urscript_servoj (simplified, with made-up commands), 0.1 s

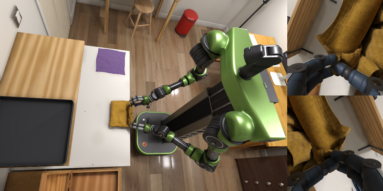R joints -25 -38 113 5 -21 20, 403 -103 852, 98 19 2, 5 -36 93, 0, tips 0 -2 140, 12 2 142, -12 7 145. L joints -39 -35 112 -26 -25 58, 403 72 850, 99 -17 2, -4 -35 -93, 0, tips 0 5 141, 12 -4 143, -12 -7 144. Torso joints 616. Base. Camera 629 365 2041, -24 -40 -89, -97 3 25
right: servoj([-0.4411, -0.6653, 1.9718, 0.0925, -0.3627, 0.3545])
right: rq_move(255)
right: set_thumb([0.000, -0.002, 0.140])
right: set_index([0.012, 0.002, 0.142])
right: set_middle([-0.012, 0.007, 0.145])
left: servoj([-0.6849, -0.6178, 1.9472, -0.4549, -0.4360, 1.0064])
left: rq_move(255)
left: set_thumb([0.000, 0.005, 0.141])
left: set_index([0.012, -0.004, 0.143])
left: set_middle([-0.012, -0.007, 0.144])
set_torso([0.616])
set_base([0.000, 0.000, 0.0000])

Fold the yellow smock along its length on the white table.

right: servoj([-0.4284, -0.6672, 1.9635, 0.0804, -0.3673, 0.3011])
right: set_thumb([0.000, 0.015, 0.130])
right: set_index([0.012, -0.010, 0.136])
right: set_middle([-0.012, -0.013, 0.134])
left: servoj([-0.6784, -0.6219, 1.9414, -0.4535, -0.4432, 0.9516])
left: set_thumb([0.000, -0.013, 0.130])
left: set_index([0.012, 0.010, 0.136])
left: set_middle([-0.012, 0.010, 0.135])
